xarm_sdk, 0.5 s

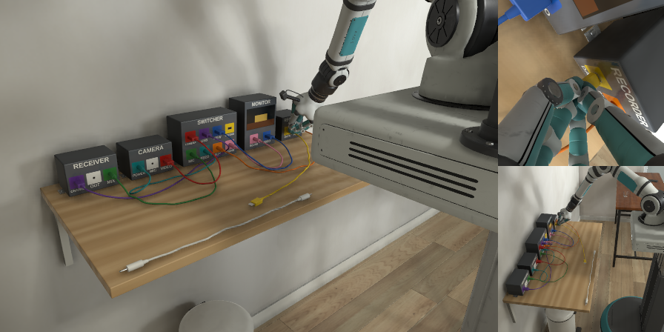R 697 -315 973, 58 2 -82, 8 -100 3, 5, tips 0 -8 148, 3 1 149, -2 8 144, -12 10 148, -6 -2 150. Base. Camera -161 588 1336, 71 -59 -38, -63 -77 1
arm.set_servo_cartesian([697.3, -315.5, 973.2, 177.6, -35.2, 5.9])
arm.set_gripper_position(28)
arm.move_thumb(0.0, -8.3, 148.1)
arm.move_index(3.3, 1.3, 148.7)
arm.move_middle(-2.4, 7.8, 144.0)
arm.move_ring(-11.9, 9.7, 147.9)
arm.move_little(-6.4, -2.0, 150.4)
base.move(0.0, 0.0, 0.0)

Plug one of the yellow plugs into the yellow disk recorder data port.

arm.set_servo_cartesian([702.5, -319.3, 974.9, 177.3, -35.8, 6.1])
arm.set_gripper_position(202)
arm.move_thumb(0.0, 23.6, 123.4)
arm.move_index(-39.9, 12.9, 109.1)
arm.move_middle(-16.8, -23.2, 112.2)
arm.move_ring(15.4, -21.6, 112.4)
arm.move_little(39.5, 13.0, 108.5)
